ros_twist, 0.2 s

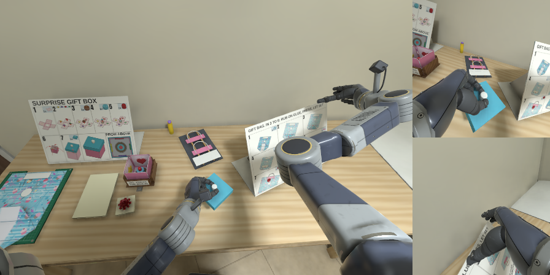R 712 -425 1093, 62 54 -57, 65 -76 0, 96, tips 15 -12 123, 21 106 124, 4 106 125, -13 107 122, -28 104 102. L 425 -5 886, 41 -66 -62, -85 -53 0, 7, tips 15 -31 124, 16 -60 125, 7 -45 62, -10 -42 56, -22 -42 51. Base. Camera 113 3 1471, 69 4 -73, 5 -100 0

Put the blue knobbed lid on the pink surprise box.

right_twist: {linear: {x: 0.001, y: 0.002, z: 0.000}, angular: {x: 0.00, y: 0.00, z: 0.00}}
right_gripper: {position: 0.096}
right_thumb: {thumb_x: 0.000, thumb_y: 0.000, thumb_z: 0.000}
right_index: {index_x: 0.000, index_y: 0.000, index_z: 0.000}
right_middle: {middle_x: 0.000, middle_y: 0.000, middle_z: 0.000}
right_ring: {ring_x: 0.000, ring_y: 0.000, ring_z: 0.000}
right_little: {little_x: 0.000, little_y: 0.000, little_z: 0.000}
left_twist: {linear: {x: 0.064, y: 0.217, z: 0.039}, angular: {x: 0.00, y: 0.00, z: 0.54}}
left_gripper: {position: 0.000}
left_thumb: {thumb_x: 0.000, thumb_y: 0.000, thumb_z: 0.000}
left_index: {index_x: 0.000, index_y: 0.000, index_z: 0.000}
left_middle: {middle_x: 0.000, middle_y: 0.000, middle_z: 0.000}
left_ring: {ring_x: 0.000, ring_y: 0.000, ring_z: 0.000}
left_little: {little_x: 0.000, little_y: 0.000, little_z: 0.000}
cmd_vel: {linear: {x: 0.000, y: 0.000}, angular: {z: 0.00}}
